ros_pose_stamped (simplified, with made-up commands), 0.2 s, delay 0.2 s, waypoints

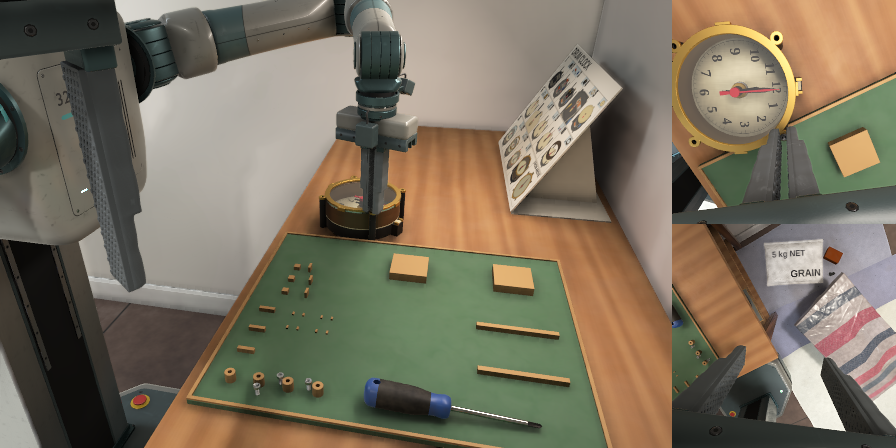R 428 -487 347, 0 0 -100, -58 -81 0, 92. L 509 182 81, -1 0 -100, 95 -31 -1, 8. Base. Camera 626 -665 508, -19 86 -48, 98 21 0
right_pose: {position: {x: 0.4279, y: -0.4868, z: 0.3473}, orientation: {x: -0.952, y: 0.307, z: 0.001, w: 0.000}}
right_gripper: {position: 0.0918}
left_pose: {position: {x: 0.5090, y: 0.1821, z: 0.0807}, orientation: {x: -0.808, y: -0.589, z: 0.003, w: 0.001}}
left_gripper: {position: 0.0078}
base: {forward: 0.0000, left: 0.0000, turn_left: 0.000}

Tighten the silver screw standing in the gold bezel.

right_pose: {position: {x: 0.4274, y: -0.4865, z: 0.3477}, orientation: {x: -0.952, y: 0.307, z: 0.001, w: 0.000}}
left_pose: {position: {x: 0.5095, y: 0.1824, z: 0.0807}, orientation: {x: -0.948, y: -0.318, z: 0.005, w: -0.001}}
left_gripper: {position: 0.0000}
base: {forward: 0.0000, left: -0.0002, turn_left: 0.000}
